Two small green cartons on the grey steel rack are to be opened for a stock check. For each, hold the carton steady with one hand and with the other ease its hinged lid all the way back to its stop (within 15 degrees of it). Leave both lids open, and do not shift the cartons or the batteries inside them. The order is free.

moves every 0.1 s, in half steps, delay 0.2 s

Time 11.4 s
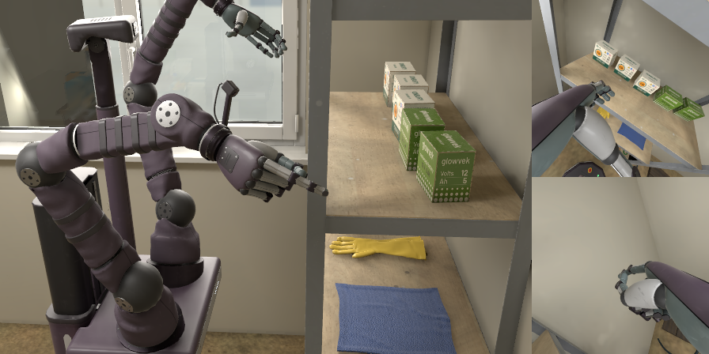C525 R513604471587547513517497401000t534589605i530617640m506531567r491529561l479531556e381617523 L490582643528555422421467448114t515547621i521367624m504367624r487368620l470371604e402621664

R473510544478480502500 L513522465525520484500i500505504m500505504r500505504
R457516567468470500500 L520536448538530475500t500497502i500503502m500503502r500502502
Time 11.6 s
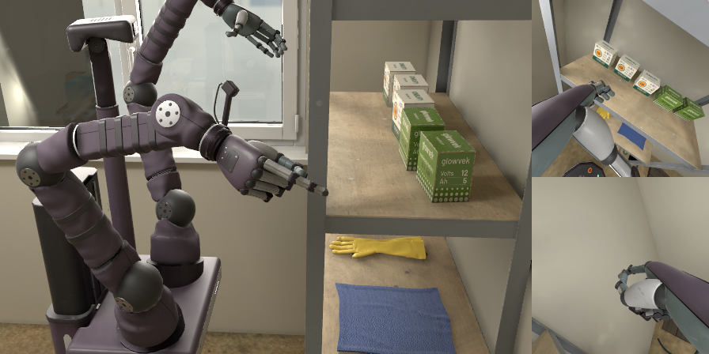C525 R513604472587547514518496402000t534589605i530617640m506531567r491529561l479531556e379618523 L490582643528556422420468449114t515546623i521369626m504369626r487369622l470372606e402621664

R448520586458460501500 L528546438550536468500t500499501i500502502m500502502
R441524597450454502500 L533554429557542464500t500501499i500500501m500499500
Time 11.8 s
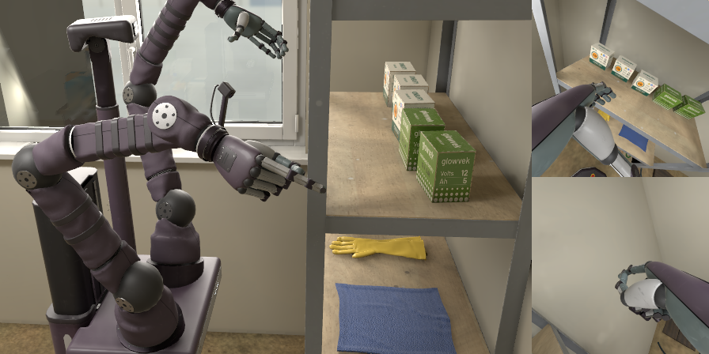C525 R510605476586549516524489404000t534589605i530617640m506531567r491529561l479531556e374621523 L492585640526561425416477452114t515543625i521372628m504372628r487372624l470373607e400622665

R441526601446452502500 L539558427563544461500t500499501i500503502m500502501
R445526600444450500500 L545560427567546461500t500500499i500501500m500501500
